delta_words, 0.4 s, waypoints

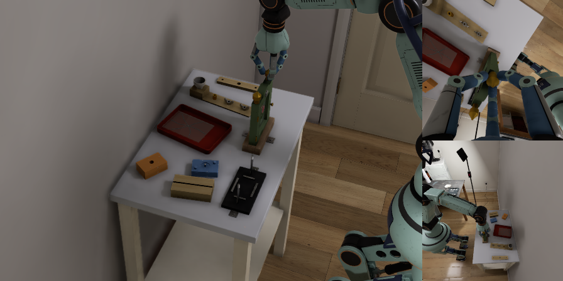R 182 1111 1496, 0 100 0, 90 0 -43, 20, tips 0 -18 147, 16 9 147, -16 9 146. Base. Camera 1315, 1 68 74, 100 -1 0

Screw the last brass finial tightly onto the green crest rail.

R right 0 ccw 26 open 8t500497500i504502500m496502500 B500500500
